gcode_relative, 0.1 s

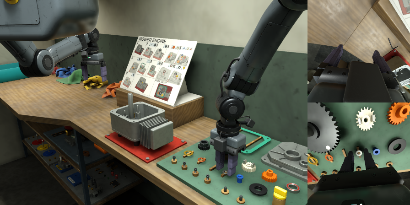R 225 -447 39, 0 0 -100, -50 -87 0, 32. L 590 229 192, 0 0 -100, 0 -100 0, 94. Base. Camera -513 -499 521, 88 34 -34, 34 -94 -4

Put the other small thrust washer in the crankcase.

T1 G91 G1 X-0.1 Y-0.2 Z-1.3
